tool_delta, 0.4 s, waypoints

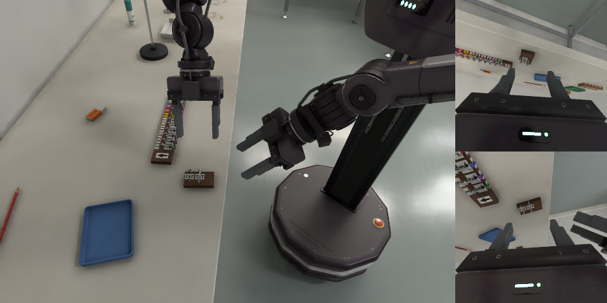R -56 471 466, 3 86 -50, 98 -12 -15, 70. L 50 487 402, -70 71 -1, 12 10 -99, 60. Camera 583, 2 75 66, 100 -2 0

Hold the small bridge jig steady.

R505502544507545484500 L513491554502480517500
